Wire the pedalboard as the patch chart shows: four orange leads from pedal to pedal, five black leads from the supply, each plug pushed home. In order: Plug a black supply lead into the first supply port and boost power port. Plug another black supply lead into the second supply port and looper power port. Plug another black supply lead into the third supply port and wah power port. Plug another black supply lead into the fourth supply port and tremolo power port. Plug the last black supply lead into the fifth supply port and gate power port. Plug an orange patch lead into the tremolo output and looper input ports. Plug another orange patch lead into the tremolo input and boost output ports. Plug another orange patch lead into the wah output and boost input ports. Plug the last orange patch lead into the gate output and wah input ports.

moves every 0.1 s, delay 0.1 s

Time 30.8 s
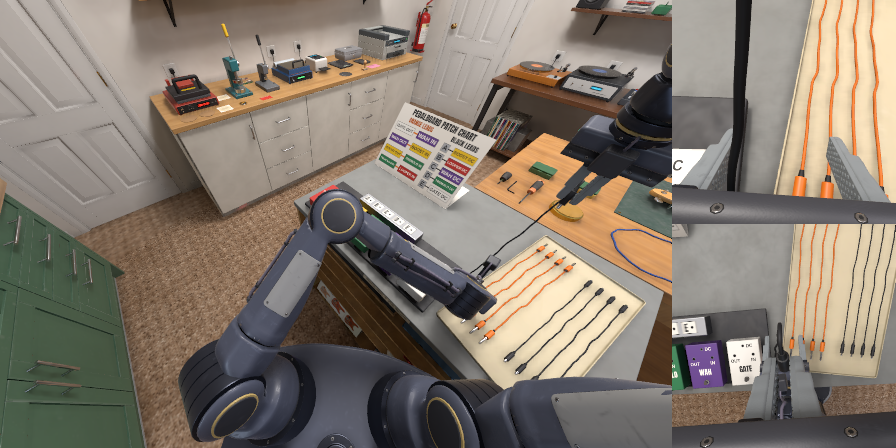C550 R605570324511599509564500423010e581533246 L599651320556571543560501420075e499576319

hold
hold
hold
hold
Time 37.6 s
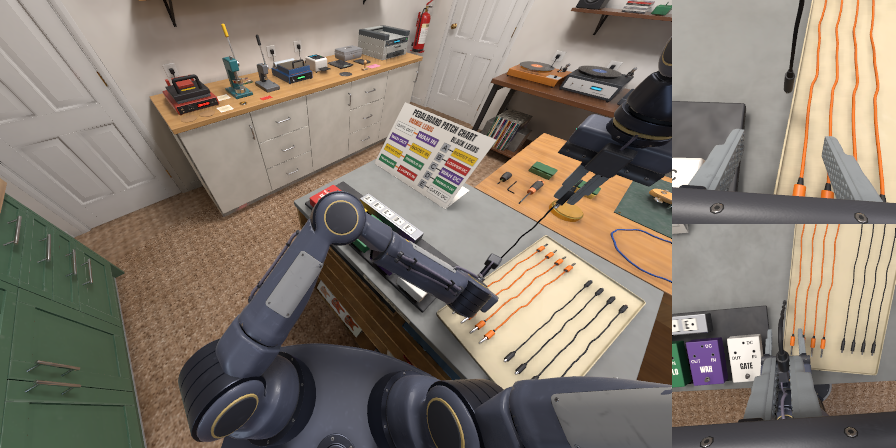C550 R605569324511599509564500423010e581533246 L603653323557570543560500420053e501578319

L526507518502500497500
L525503518
R498499499 L520501515
L514499510
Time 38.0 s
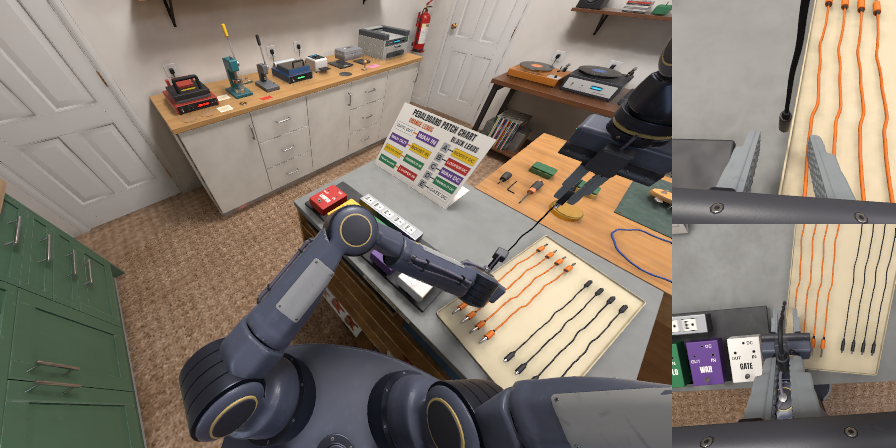C550 R605569324511599509564500423010e580533246 L613655330559568544560500420040e507585317

L506498505
hold
hold
L499499499500500499460
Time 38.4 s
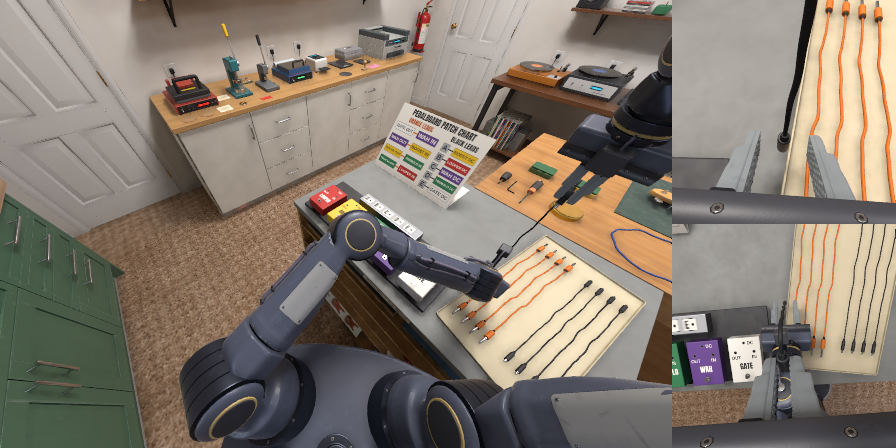C550 R605569324511599509564500423010e580533246 L615655332559568544560500420040e508586317

hold
L499499499500500500500
hold
hold
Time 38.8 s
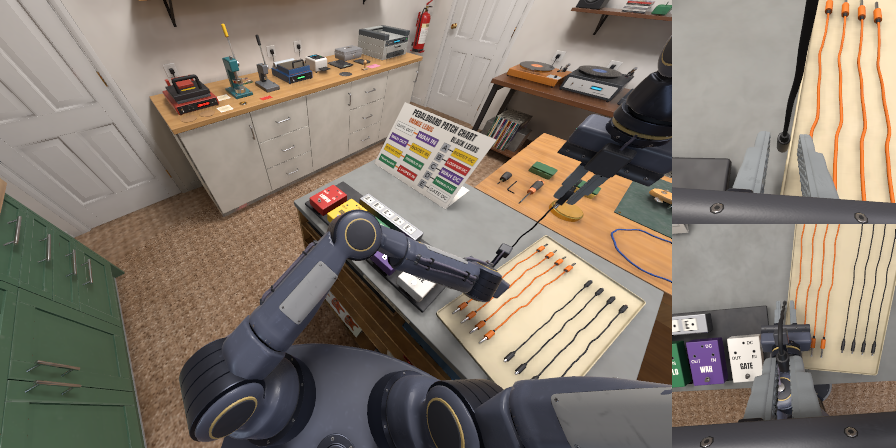C550 R605569324511599509564500423010e580533246 L615655332559567544560500420011e508586317

hold
hold
hold
R496500502501500499500 L493494497e495497503
R492501506502499498500 L486488493e490491505
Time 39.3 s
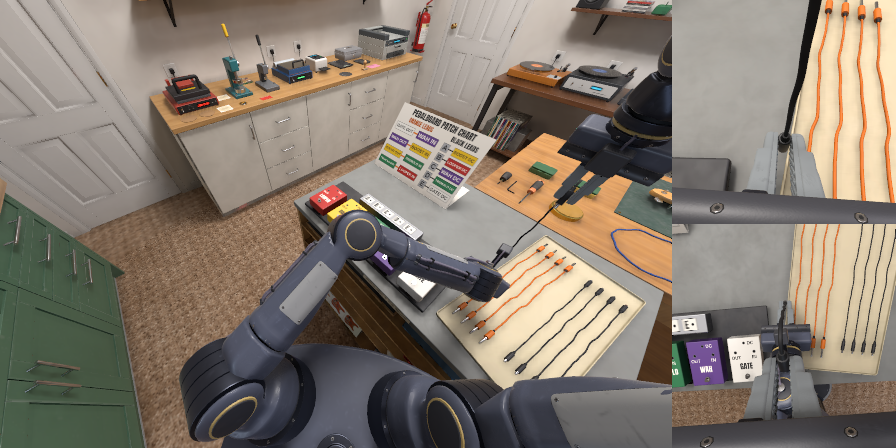C550 R605569325511599509564500423010e580533246 L614654331559567544560500420010e507586317

R489502509503498498500 L477478489
R488503511504498497500 L470471486
R486504514504498496500 L463469488
R483505518505498496500 L458470493500499501500
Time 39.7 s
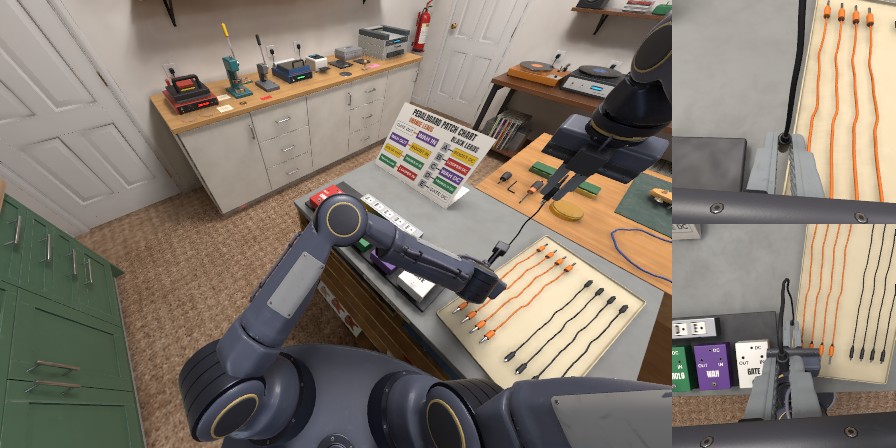C550 R600571330515598514566500425010e580533247 L603644327560567544560500420010e497575319

R480506521506497496500 L455476506e461475509
R480506521506497495500 L454483518499498501500e457482512
R479507522506497494500 L455490529e457488513
R479507523506497495500 L457493533499498501500e458490511
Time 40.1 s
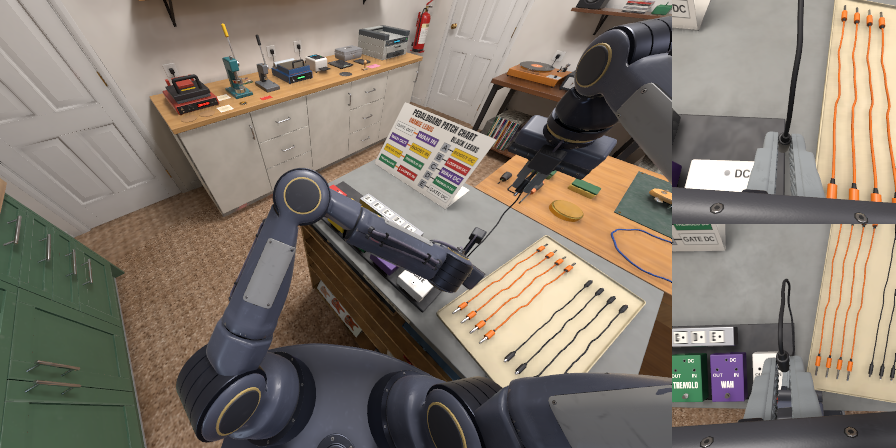C550 R593574339521595522569501428010e580533249 L585636333558568545562500421010e480566324

R479507522507496495500 L458495534499497501500e459493509
R479508522507496495500 L458495535
R479508521506497495500 L458495534499498501500
R479509522506497495500 L457494536499498501500
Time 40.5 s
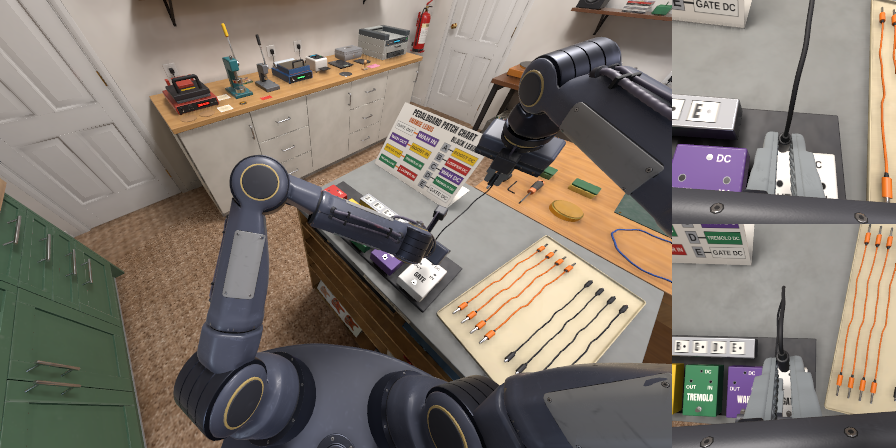C550 R585578349527591532573502432010e579533253 L568634348556569546564499423010e463563326

R479509522506497495500 L458495535499497501500
R479509521506497495500 L459495534
R479510521506497495500 L458495535500498500500
R480510521506496495500 L458495535500498501500e465502498
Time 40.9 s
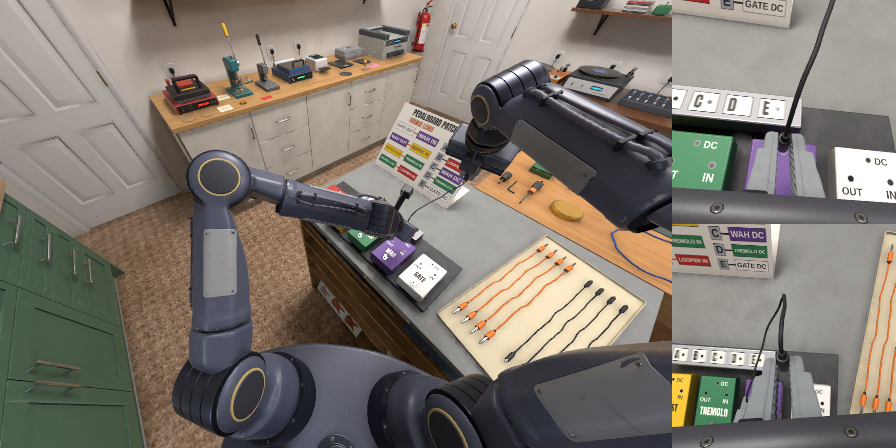C550 R576582359532586540576502435010e576533259 L550632363554570547566499425010e447561325

R480511521506496495500 L459495534499497501500
R480511521506497495500 L459495534499497501500
R480512521506497495500 L458494535
R481512520506497495500 L459495534500498500500
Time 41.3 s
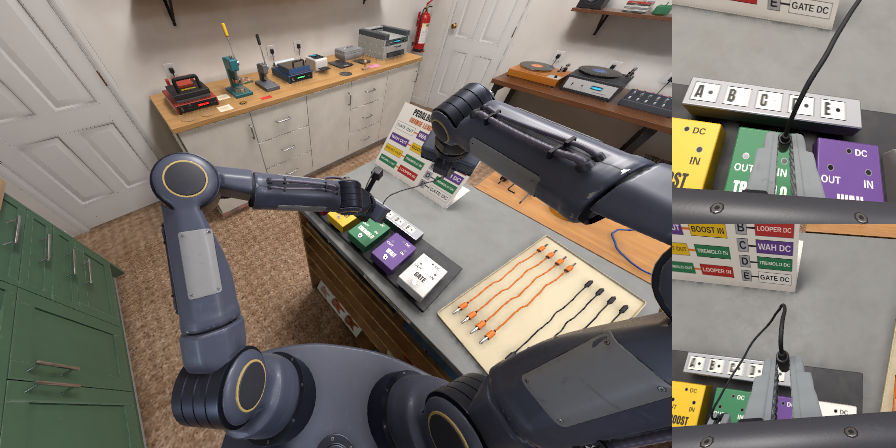C550 R568587368536580549579502439010e573533266 L533630378551571548569499428010e434562324

R481512519506497495500 L460496535500497501500e473514501
R482511519506497495500 L463499535e476518504
R483511518506497496500 L473510535499498501500
R484511517505497496500 L485520534
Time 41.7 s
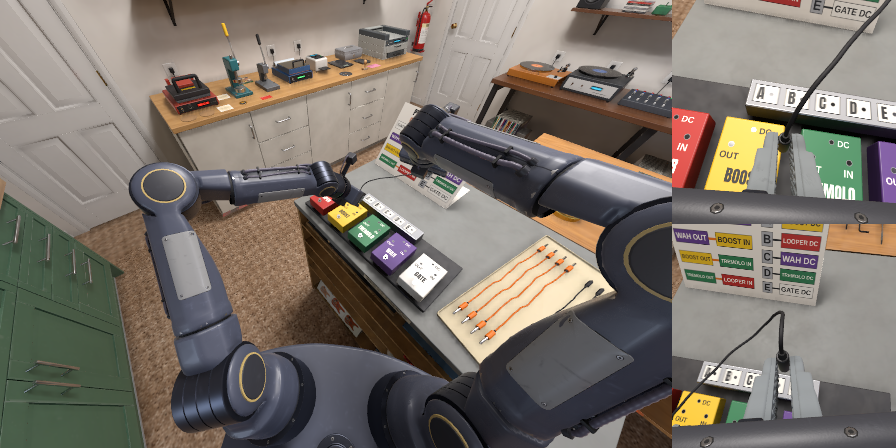C550 R561592377539573557582501442010e568534273 L519631394549572549571499430010e425569325

R486509514504498497500 L500529529
R489507512504498497500 L509532522
R492505509 L513526514
R493504506502499498500 L510518508
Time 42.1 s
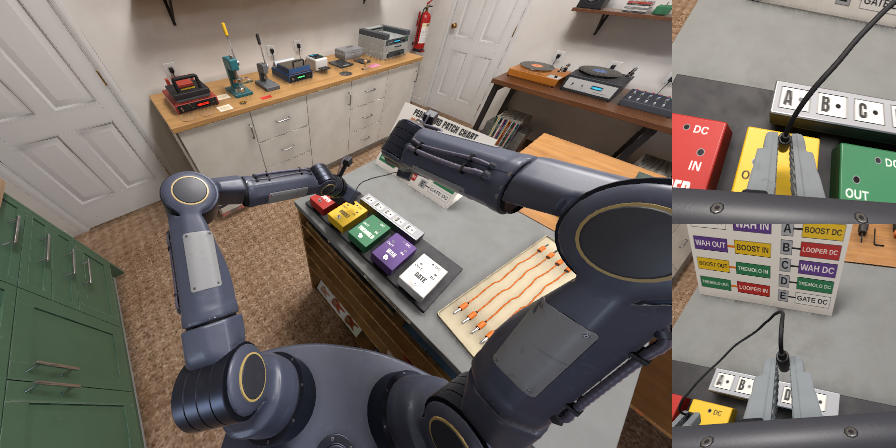C550 R556596383540568561583500445010e564536278 L520643404548573549572499430010e430578332

L506508503
R498500500 L502502500
hold
hold
hold
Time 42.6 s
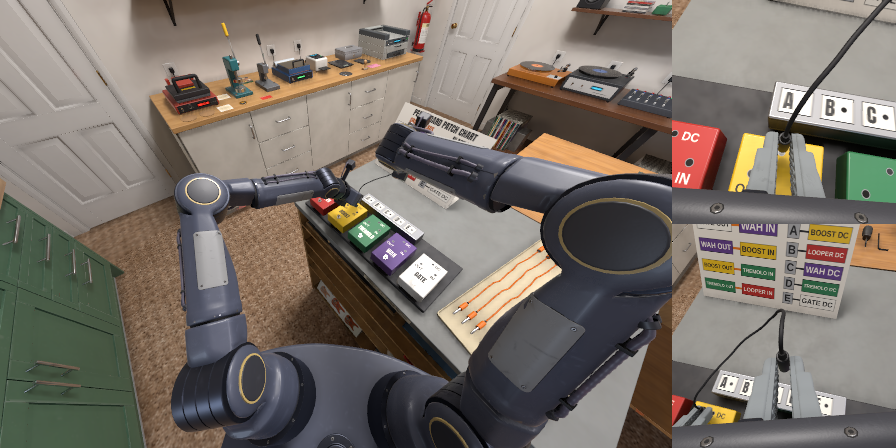C550 R554597384541567562584500445010e563536279 L522646405548572549572499430010e432580334

hold
R502499499 L501499499
R503499499
hold
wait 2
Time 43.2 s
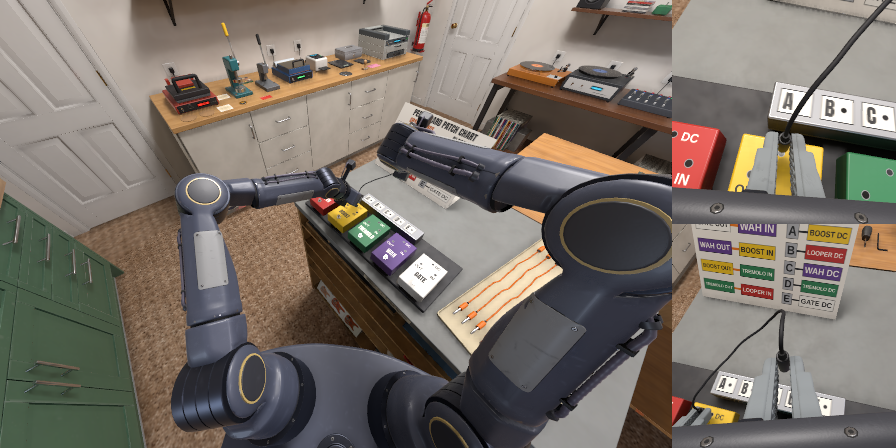C550 R555597384541567562584500445010e563536279 L522646405548572549572499430010e432580334

L500503498
L500507498
L500508498
L500506499
L500505499e499507503
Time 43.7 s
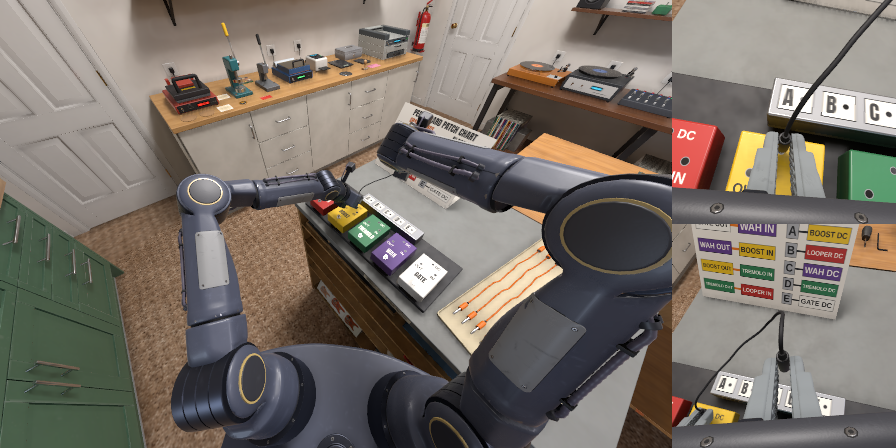C550 R555597384541567562584500445010e563536279 L522648405548572549572499430010e432581334

L500505499
L500510498
L500513497
L500512497
